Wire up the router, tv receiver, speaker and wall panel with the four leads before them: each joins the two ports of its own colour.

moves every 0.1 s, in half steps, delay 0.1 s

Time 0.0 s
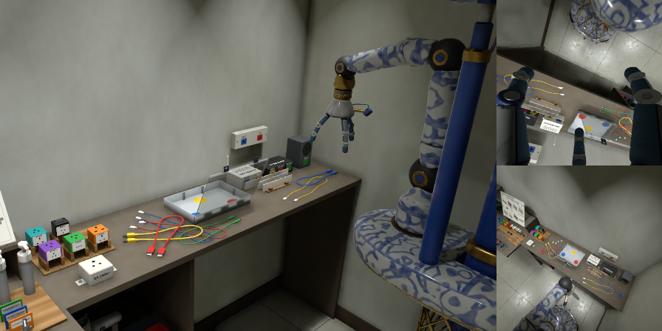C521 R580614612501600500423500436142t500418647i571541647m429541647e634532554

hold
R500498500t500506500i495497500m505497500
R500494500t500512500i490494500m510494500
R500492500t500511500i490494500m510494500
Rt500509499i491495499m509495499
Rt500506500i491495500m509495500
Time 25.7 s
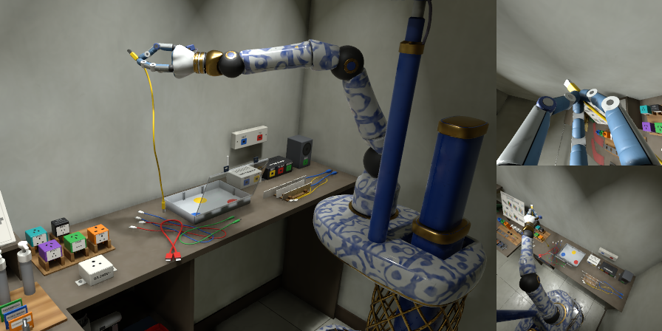C521 R427549568401503510501598481000t500494647i507504648m492503648e570542569

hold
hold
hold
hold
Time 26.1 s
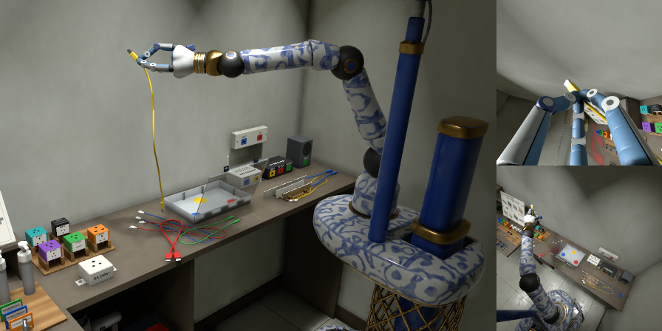C521 R427549568401503510501598481000t500494647i507504648m492503648e570542569

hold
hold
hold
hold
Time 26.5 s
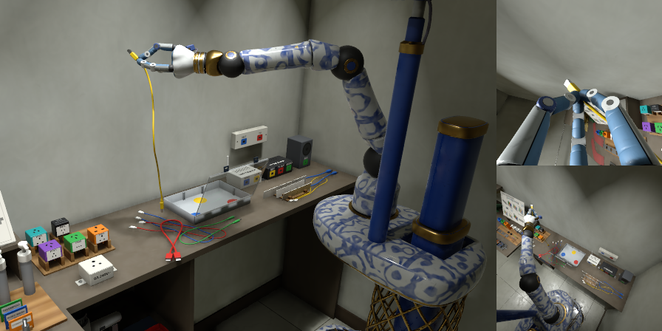C521 R427549568401503510501598481000t500494647i507504648m492503648e570542569

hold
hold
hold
R517496532500490488500
R537492566502480476500
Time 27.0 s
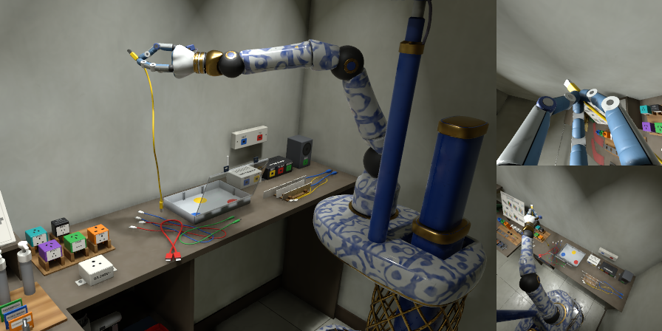C521 R427550569401505509503598481000t500494647i507504648m492503648e572541570

R553486589504476472500
R559486595504474472500
R563490602506474471500
R566490603508474474500
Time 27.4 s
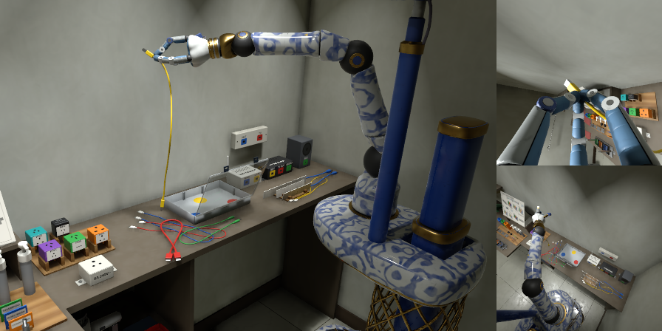C521 R438547588404525492526596487000t500494647i507504648m492503648e579538577

R569492599508476479500
R572492597506480483500
R573494594506482487500
R574496593505484490500
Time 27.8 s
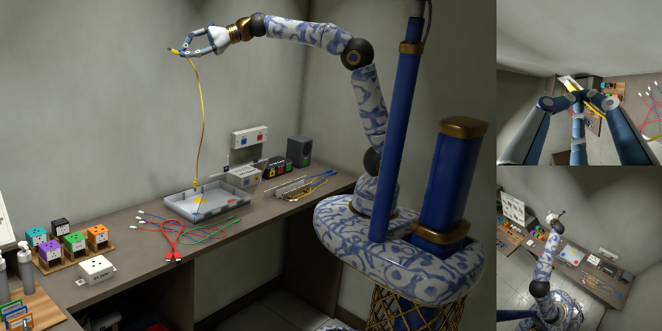C521 R454546609411540478541591497000t500494647i507504648m492503648e581538585

R576498592505486492500
R578500591504490495500
R578500588502492499500
R582500586501494502500
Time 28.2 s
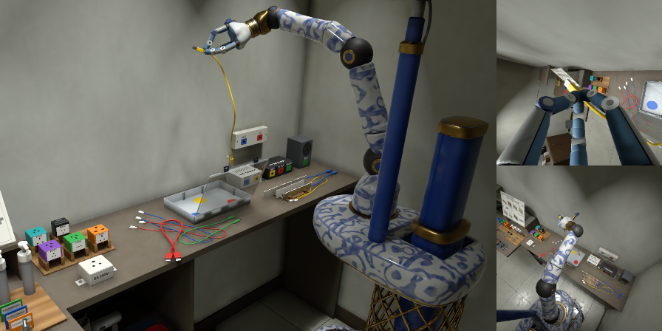C521 R472546629415544471545589504000t500494647i507504648m492503648e583538593

R584500585499498503500
R585502584499500505500
R586502581499504505500
R588504580497506507500
